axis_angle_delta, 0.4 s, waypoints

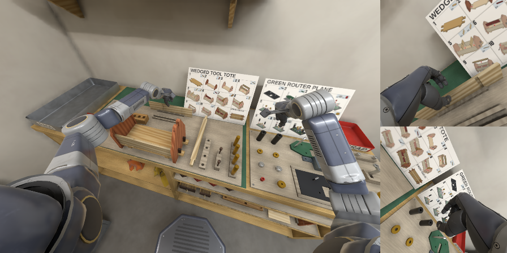R 558 -323 212, 8 -34 -94, 100 4 7, 11, tips 15 29 124, 15 66 125, 7 43 74, -10 40 66, -21 39 59. L 747 245 104, 19 -2 -98, -97 13 -19, 26, tips 15 -26 125, 24 -67 125, 6 -67 125, -10 -40 66, -22 -39 60. Base. Head 9 49. Camera 112 12 624, 65 10 -75, 15 -99 0

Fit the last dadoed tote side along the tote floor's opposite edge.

right position: 0.0 0.0 0.0; gripper: 1.1; thumb: 0.0 0.0 0.0; index: -0.1 0.0 0.0; middle: 0.0 0.0 0.0; little: 0.0 0.0 0.0
left position: -0.1 0.1 -3.3; gripper: 2.6; thumb: 0.0 0.0 0.0; middle: 0.0 0.0 0.0; ring: 0.0 0.0 0.0; little: 0.0 0.0 0.0
base: 0.0 0.0 0.0
